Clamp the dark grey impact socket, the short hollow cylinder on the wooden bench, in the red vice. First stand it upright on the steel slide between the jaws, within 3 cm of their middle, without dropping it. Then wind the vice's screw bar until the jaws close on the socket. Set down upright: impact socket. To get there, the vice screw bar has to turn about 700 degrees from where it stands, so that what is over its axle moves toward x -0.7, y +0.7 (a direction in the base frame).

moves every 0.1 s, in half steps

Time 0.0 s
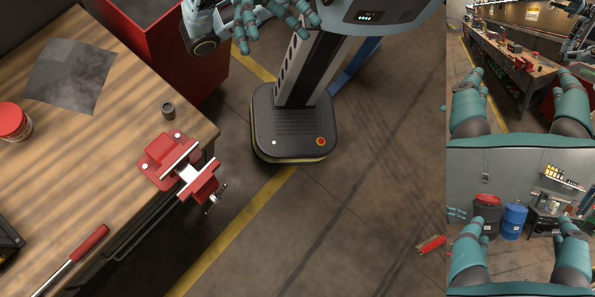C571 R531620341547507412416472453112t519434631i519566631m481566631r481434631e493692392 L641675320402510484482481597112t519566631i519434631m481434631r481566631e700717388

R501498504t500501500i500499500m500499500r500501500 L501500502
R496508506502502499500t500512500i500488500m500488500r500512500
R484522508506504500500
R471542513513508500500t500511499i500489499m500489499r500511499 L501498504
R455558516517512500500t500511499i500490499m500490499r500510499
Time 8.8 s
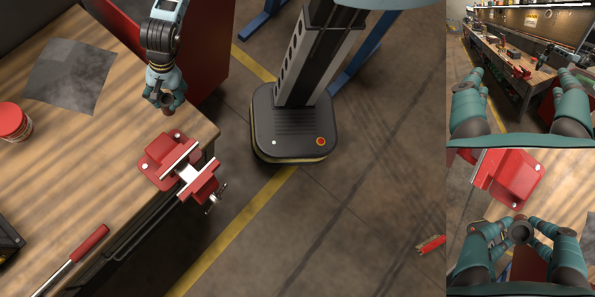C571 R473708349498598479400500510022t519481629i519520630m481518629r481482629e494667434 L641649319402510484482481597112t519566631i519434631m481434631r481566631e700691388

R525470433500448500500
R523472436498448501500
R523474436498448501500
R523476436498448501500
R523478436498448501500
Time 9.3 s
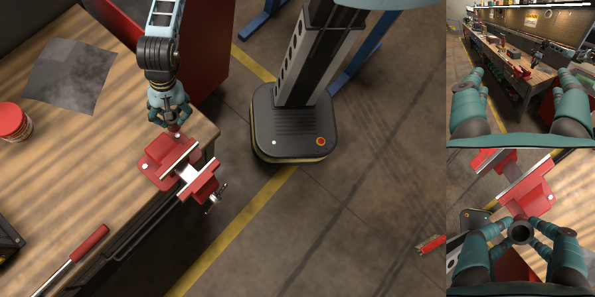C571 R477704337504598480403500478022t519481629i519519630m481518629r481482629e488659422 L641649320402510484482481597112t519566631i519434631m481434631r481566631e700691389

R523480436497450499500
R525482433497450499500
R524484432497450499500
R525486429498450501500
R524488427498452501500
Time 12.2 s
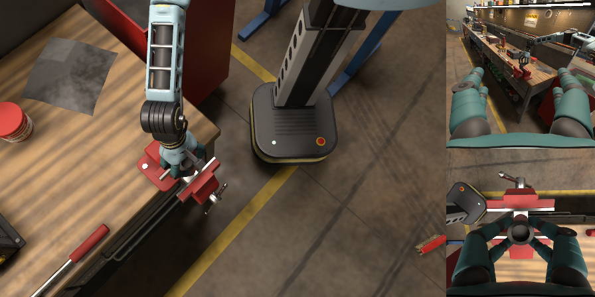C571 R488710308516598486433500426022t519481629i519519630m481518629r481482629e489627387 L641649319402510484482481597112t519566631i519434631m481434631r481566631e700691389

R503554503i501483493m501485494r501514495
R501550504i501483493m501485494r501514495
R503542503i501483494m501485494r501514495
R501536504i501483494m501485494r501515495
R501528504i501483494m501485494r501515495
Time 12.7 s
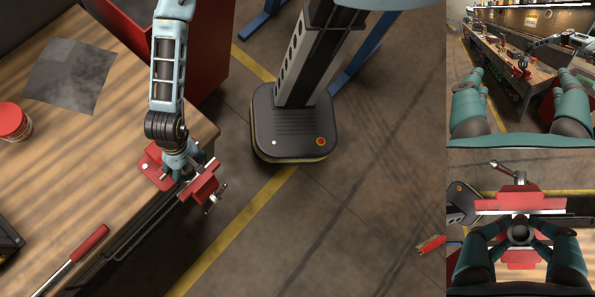C571 R488720308516598486433500426022t519481629i519519630m481518629r481482629e491629382 L641649319402510484482481597112t519566631i519434631m481434631r481566631e700691389

R503520503i501483493m501485494r501514494e510500479
R503512503i501483493m501485494r501514494e509496484
Ri501483493m501485494r501514494
R501500504i501483493m501485494r501514494
Ri501483493m501485494r501514495
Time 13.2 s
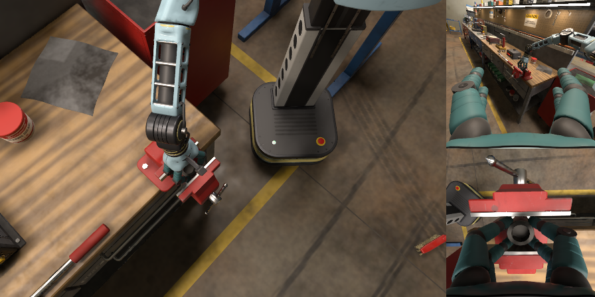C571 R488723308515598486433500426022t519481629i519519630m481518629r481482629e492629380 L641649320402510484482481597112t519566631i519434631m481434631r481566631e700691389

Ri501483493m501485494r501514495
Ri501483493m501485494r501514495
R501496504i501483494m501485494r501514495
Ri501483493m501485494r501514494
Ri501483493m501485494r501514494
Ri501483493m501485494r501514494
Ri501483493m501485494r501514495
Ri501483493m501485494r501514495
Ri501483493m501485494r501514495
Ri501483493m501485494r501514494
Ri501484494m501486494r501514495
Rt500504499i501492498m501493498r501507498
Rt500499500i500501500m500501500r500499500
Rt500498500i500502500m500502500r500498500
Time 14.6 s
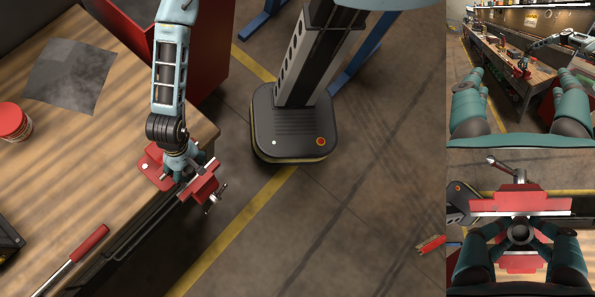C571 R488723308516598486433500426025t519480630i519521630m481519630r481481630e492629380 L641649319402510484482481597112t519566631i519434631m481434631r481566631e700691389

R501498504t500496500i500503500m500504500r500496500
hold
Rr500498500
Rt499500500
Rt500501500r500499500
R501490504i500500499m500501500
R501476504
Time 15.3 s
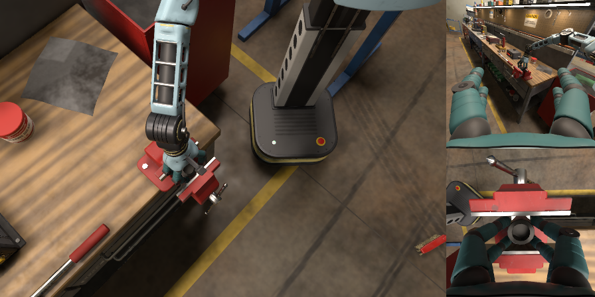C571 R488722308515598486433500426030t519477630i519524630m481522630r481478630e492629380 L641649319402510484482481597112t519566631i519434631m481434631r481566631e700691389

R501452504t500487501i500515500m500517501r500484501
R501428504t500473501i500527501m500529501r500472501
R512418515492502501500t500464501i500536501m500537501r500463501
R528424530478504499500t500473501i500527501m500527501r500473501e458532611
R556450537467504497500i500519499m500519499r500481499e454626649
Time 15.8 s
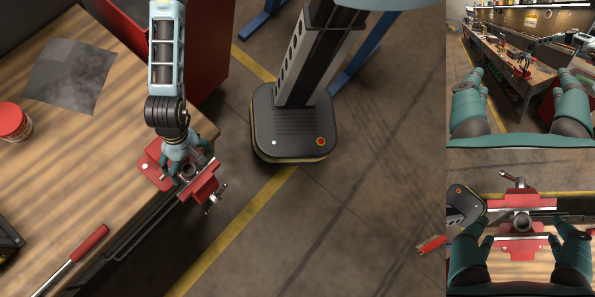C571 R489709310515597480432495427104t519439632i519559632m481560632r481441632e488627390 L641649319402510484483481597112t519566631i519434631m481434631r481566631e700691389

R577476531458502496500t500492499m500509499e477694647
R590498518452504496500
R593512504451508499500i500502500 L500500500
R598518488451514501500
R607520467455518504500r500499500 L504500501
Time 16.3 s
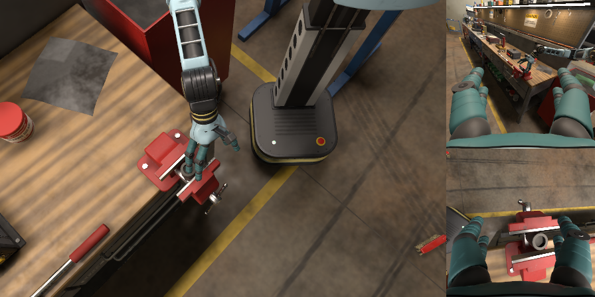C571 R507710311514586451429474435112t519434631i519566631m481566631r481435631e487658413 L641649319402510484482481597112t519566631i519434631m481434631r481566631e700691388

R610516451462522507500e511532479 L503500503
R601508438473530512500e515536437
R584496433483536517500e532560414
R563484432493540522500
R546472439500542523500
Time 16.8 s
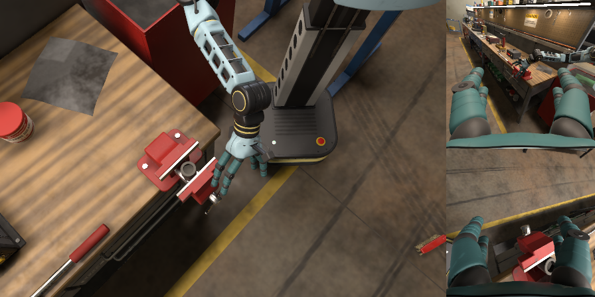C571 R523711299493579439420459456112t519434631i519566631m481566631r481434631e492668404 L641649319402510484482481597112t519566631i519434631m481434631r481566631e700691388

R533466445504542524500
R525462452507542525500
R519460459509542524500e567522392
R515458465510542526500e561500393
R508454469511542526500e556484397
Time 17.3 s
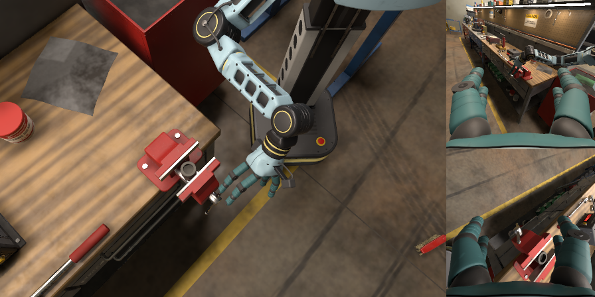C571 R526704290463578450419447477112t519434631i519566631m481566631r481434631e505677383 L641649320402510484482481597112t519566631i519434631m481434631r481566631e700691389

R504452471511542526500e553472402
R501450474511542524500e551458407
R500450477509544524500e551450411
R496448478509544524500e553444417
R493446481509544524500e557444422
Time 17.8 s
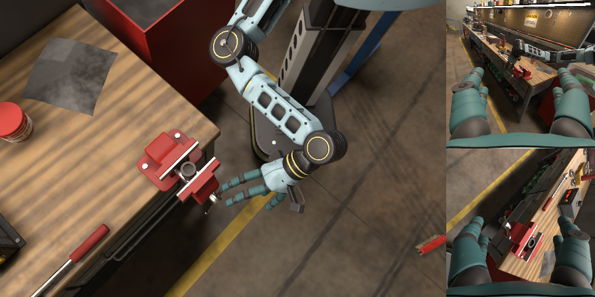C571 R526695285439573470424435496112t519434631i519566631m481566631r481434631e515669365 L641649320402510484482481597112t519566631i519434631m481434631r481566631e700691389

R496446482511542524500e556430426
R496448484511538524500e549408431
R493450486508536523500e547394436
R488456491504530518500e535408455
R489468498502520510500e526442471
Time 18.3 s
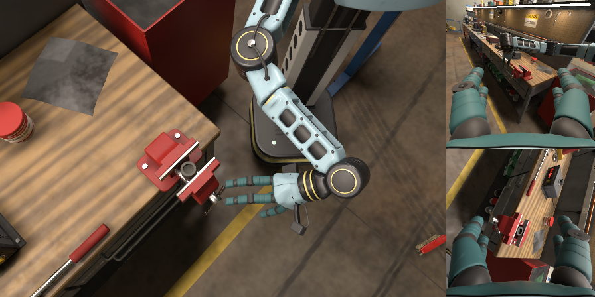C571 R524686282423564492436424509112t519434631i519566631m481566631r481434631e524652352 L641649319402510484482481597112t519566631i519434631m481434631r481566631e700691389

Re514472486
hold
R499498503500500500500
hold
hold
R501506502e506506498 L501504502e499506496
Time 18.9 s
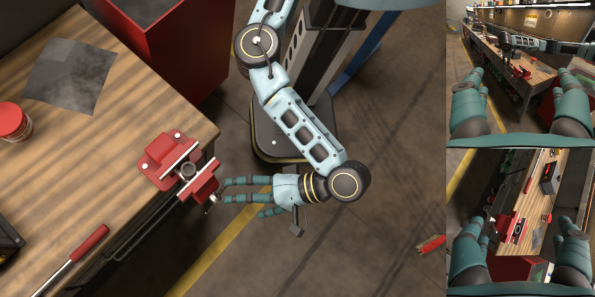C571 R523684282423563494437423511112t519434631i519566631m481566631r481434631e526649350 L641649320402510484482481597112t519566631i519434631m481434631r481566631e700691389

R501514504e504516499 L499514503e499516496
R501528504e504530499 L499528503e499530496
R499542503e504542499 L499542503e499542498
R499556503e506552498 L501556502e498552501
R499564503e506558498 L501564502e499558503
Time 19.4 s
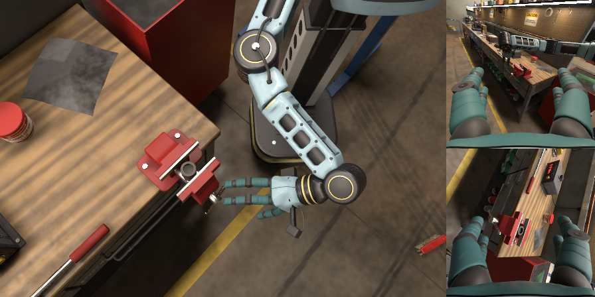C571 R524689282423563494437423510112t519434631i519566631m481566631r481434631e526655350 L641654320402510484482481597112t519566631i519434631m481434631r481566631e700697389

R501566504e506560498 L501566502e499560503
R501560504e506560498 L499562504e500558500
R501556504e506558498 L499558504e499558498
R499556503e504558499 L499556504e499556498
R499554503e504556499 L501554502e499554496
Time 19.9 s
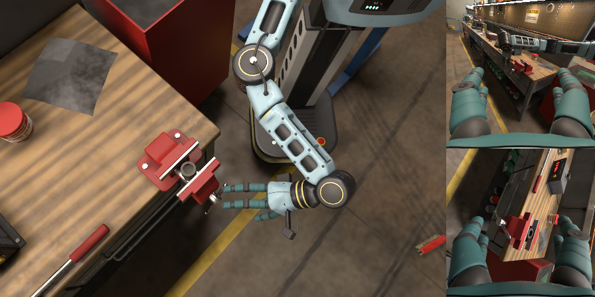C571 R524703282423563494437423510112t519434631i519566631m481566631r481434631e526666350 L641668320402510484482481597112t519566631i519434631m481434631r481566631e699709390

R499554503e504556499 L501554502e499554498
R501552502e504554499 L501552502e499554496
R501554502e504556499 L499554503e499554498
R501552502e504554499 L499552503e499554496
R499552504e504556499 L499552503e501554497
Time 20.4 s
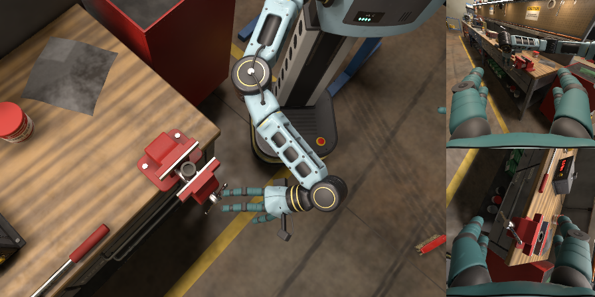C571 R524714282423563494437423510112t519434631i519566631m481566631r481434631e526677350 L641679319402510484482481597112t519566631i519434631m481434631r481566631e699719390

R499552504e504556499 L501552504e501554496
R499554504e504556499 L501554504e499556498
R499554503e506556498 L501556504e499556498
R501556502e506556498 L499556503e499556498
R501554502e506556498 L499556503e499556498
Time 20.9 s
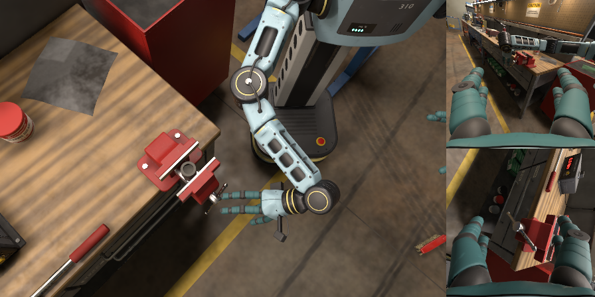C571 R523724282423563494437423510112t519434631i519566631m481566631r481434631e526688350 L641689320402510484482481597112t519566631i519434631m481434631r481566631e699731390

R501552502e504556499 L499552503e501554496
R499544503e504552499 L501544502e501552491
R499532503e503542497 L501532502e501542491
R499518503 L501520502
hold
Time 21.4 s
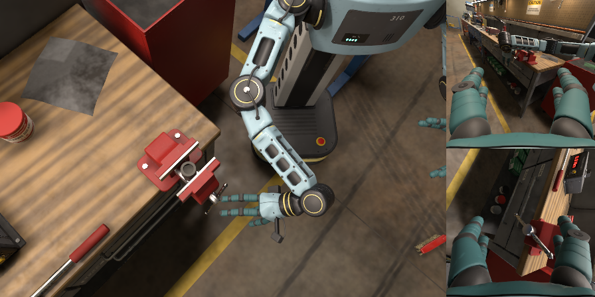C571 R524733282423563494437423510112t519434631i519566631m481566631r481434631e526698350 L641698320402510484482481597112t519566631i519434631m481434631r481566631e700740389

hold
R501502504
hold
hold
hold
R489506510
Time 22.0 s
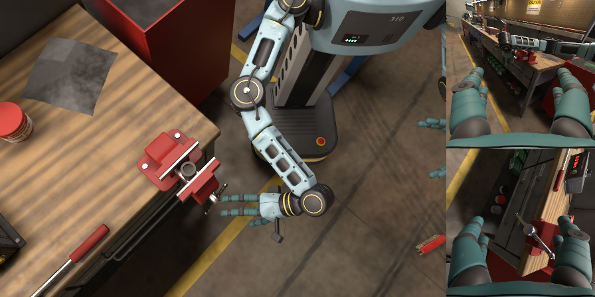C571 R524734282423563494437423510112t519434631i519566631m481566631r481434631e526698350 L641699320402510484482481597112t519566631i519434631m481434631r481566631e700740389

R480514520e474494511
R472520527e465488515
R470520530e466482512
R485516529e474486511
R503512531e485490505
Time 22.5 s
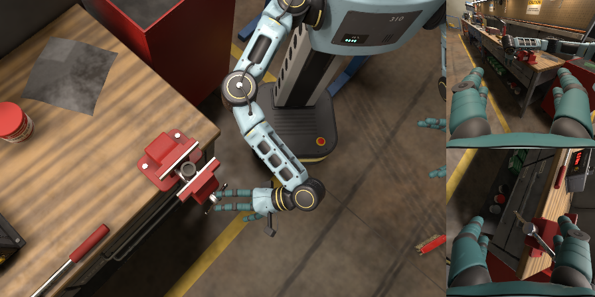C571 R519737286422563493437423510112t519434631i519566631m481566631r481434631e519696353 L641699320402510484482481597112t519566631i519434631m481434631r481566631e700740389

R521512535e492492503
R532518540e496496501
R536532546e498500501
R539548549e504508499
R534572545e511506494
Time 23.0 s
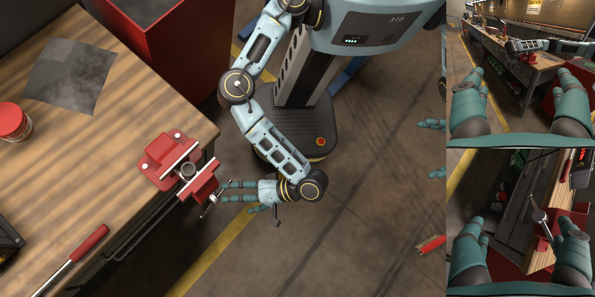C571 R524741292423563493437423510112t519434631i519566631m481567630r481434631e518695354 L641699319402510484482481597112t519566631i519434631m481434631r481566631e700740389

R524594532e523510487
R503610508m500495502e527518488
R481610483m500492504
R457598458m500488505
R438576435499500496500m500485506
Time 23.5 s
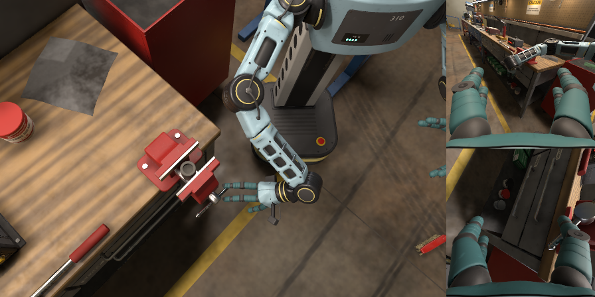C571 R525761294422562495438422511112t519434631i519566631m481576626r481434631e523699352 L641699320402510484482481597112t519566631i519434631m481434631r481566631e700740389

R424544419m500482507
R416508409m500482507 L497500499
R422466414m500482507
R432430425m500484506
R453400447
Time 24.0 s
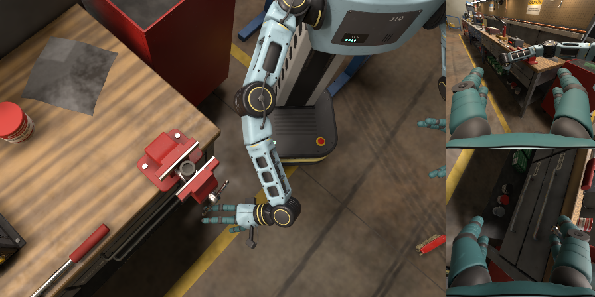C571 R510763278422563496437423512112t519434631i519566631m481557634r481434631e530701349 L641699319402510484482481597112t519566631i519434631m481434631r481566631e700740388

R475380473m500498501
R502374506m500506499
R524380536m500514497
R545402565m500521495
R563426584m500527492
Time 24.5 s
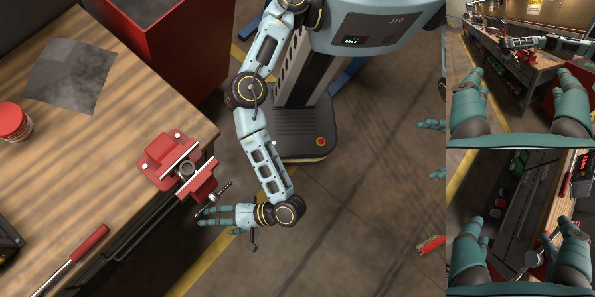C571 R511742277424564493435424510112t519434631i519566631m481543637r481434631e522690351 L641699319402510484482481597112t519566631i519434631m481434631r481566631e700740389

R574464597m500531490
R574498603m500532488e480482509
R565538597m500531487e502482499 Le499498496
R550570584m500528487e514494491
R532598552m500515492e523518487
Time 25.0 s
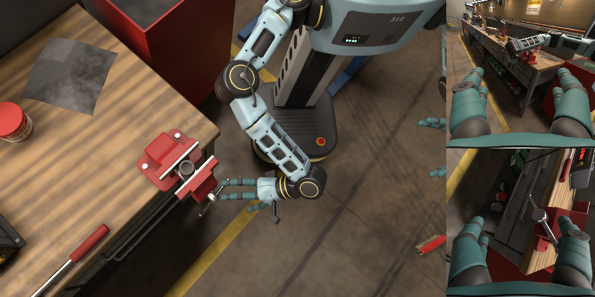C571 R524742295423563493437423510112t519434631i519566631m481578625r481434631e517685353 L641698320402510484483481597112t519566631i519434631m481434631r481566631e700740389

R514614520m500504498e529540485
R490616491m500495503
R467608467m500487508 L499500498
R444586446m500483510
R429560428m500478514
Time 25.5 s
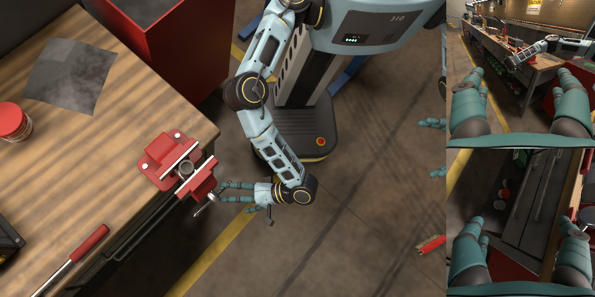C571 R522763294422562496438422511112t519434631i519566631m481588618r481434631e524694350 L641699320402510484482481597112t519566631i519434631m481434631r481566631e700740389

R420524414m500473515
R415490408m500471515
R424450415m500472512
R440416430m500476509
R463388462m500489503
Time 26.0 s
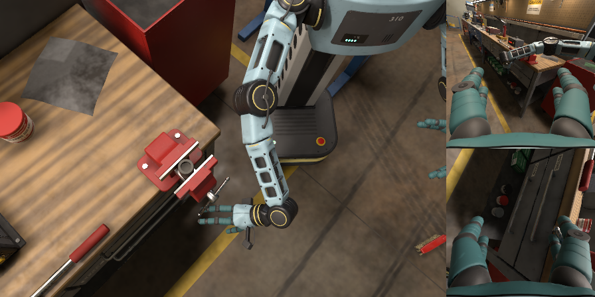C571 R508761278423563495437423512112t519434631i519566631m481554635r481434631e530696348 L641699319402510484482481596112t519566631i519434631m481434631r481566631e700740388

R489374493m500499500
R515378529m500509498
R536392553m500518496 L500498506
R557418575m500526494 L501498504
R572448591m500532492
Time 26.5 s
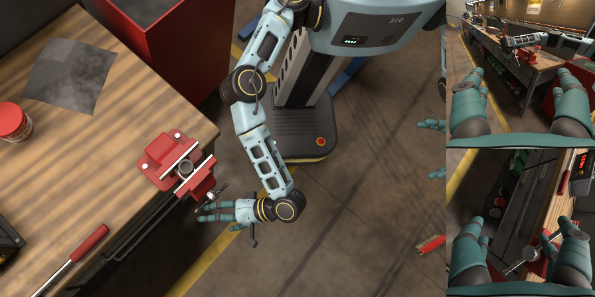C571 R511741280424564492435424510112t519434631i519566631m481541637r481434631e521684352 L640699319402510484482481597112t519566631i519434631m481434631r481566631e700740389

R578486602m500535489
R571520602m500534487
R556558590m500531486
R542588568m500522489
R522610530m500509495
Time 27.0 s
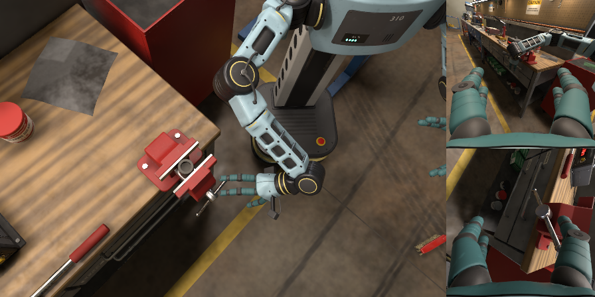C571 R523742296423563493437423510112t519434631i519566631m481579624r481434631e517684354 L641698320402510484483481597112t519566631i519434631m481434631r481566631e700740389

R503616501m500499501
R482606479m500490507 L499502498
R464588466m500484511
R458562460m500480513 L497498503
R456542456m500475514
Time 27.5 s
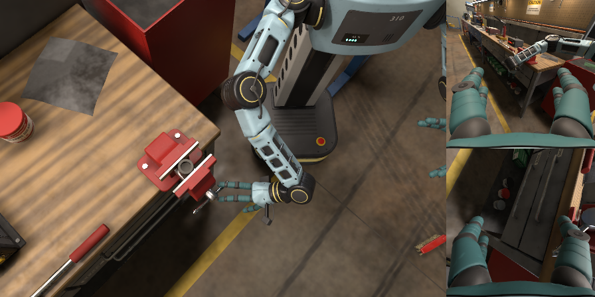C571 R521763295422562495438423512112t519434631i519566631m481586620r481434631e523694351 L641699320402510484482481597112t519566631i519434631m481434631r481566631e700740389

R459526458m500473513
R465514464m500474511
R478506474m500475509
Rm500479507
hold
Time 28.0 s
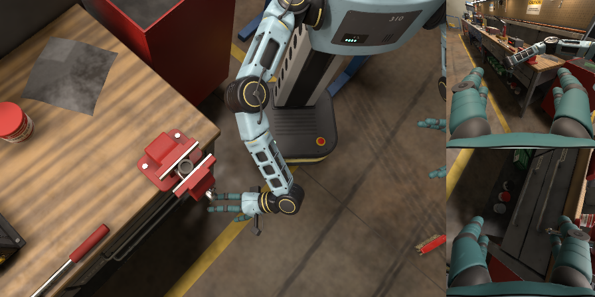C571 R515767288423563495437423511112t519434631i519566631m481558634r481434631e525696350 L641699319402510484482481597112t519566631i519434631m481434631r481566631e700740388

Rm500494502
Rm500499500
R498498501m500503499
R497500499m500506499
R494498496m500508498
R489498493m500510497
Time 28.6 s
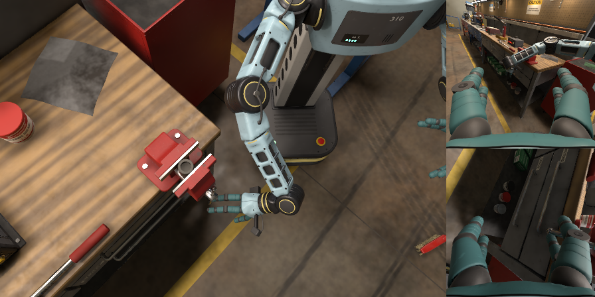C571 R515767288423563494437423511112t519434631i519566631m481555635r481434631e525696350 L641699320402510484482481597112t519566631i519434631m481434631r481566631e700740389

R486496492m500511496
R486496492m500513496
R486496490m500513495
R486494490m500513495
R487494488m500513495
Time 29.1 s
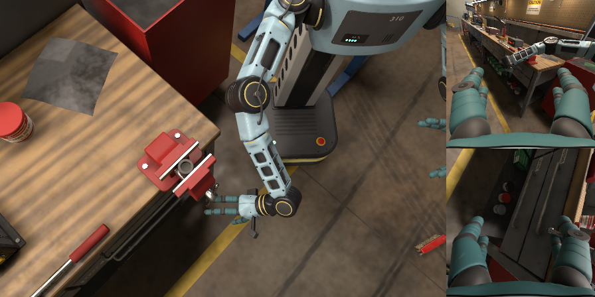C571 R513767286423563495437424512112t519434631i519566631m481560633r481434631e525697350 L641699320402510484482481597112t519566631i519434631m481434631r481566631e700740389

R485492488m500514494
R484492487m500515494
R484490487m500516493
R498500501500500500500m500517492
R501502504502498499500m500519491
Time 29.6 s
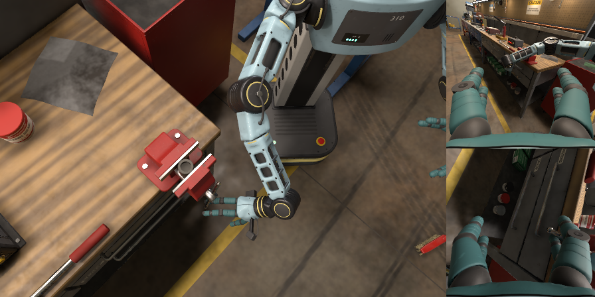C571 R512766285423563495437424514112t519434631i519566631m481559633r481434631e526697350 L641699320402510484482481597112t519566631i519434631m481434631r481566631e700740388

Rm500521491
Rm500515493
R499496503503496501500
Rm500507496
Rm500505497
